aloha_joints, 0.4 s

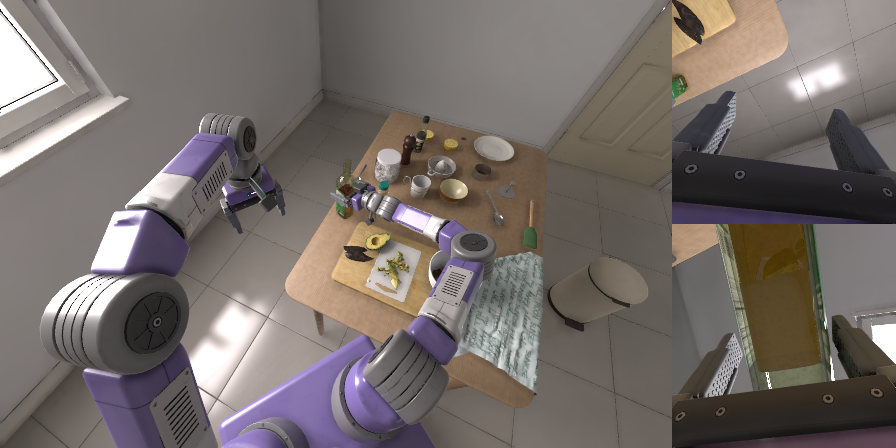R joints 74 74 63 85 53 3 -144, 630 -409 137, 92 21 -34, -22 98 0, 94. L joints -37 40 -1 69 -16 84 40, 452 -69 393, 0 0 -100, 0 100 0, 94. Torso joints 217. Camera 33 -35 906, 50 -28 -82, -49 -87 0
[-0.652, 0.699, -0.013, 1.197, -0.272, 1.464, 0.702, 1.00, 1.287, 1.285, 1.093, 1.481, 0.922, 0.045, -2.520, 1.00, 0.217]

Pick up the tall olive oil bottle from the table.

[-0.652, 0.700, -0.013, 1.196, -0.272, 1.465, 0.702, 1.00, 1.277, 1.286, 1.091, 1.472, 0.922, 0.043, -2.517, 0.57, 0.217]
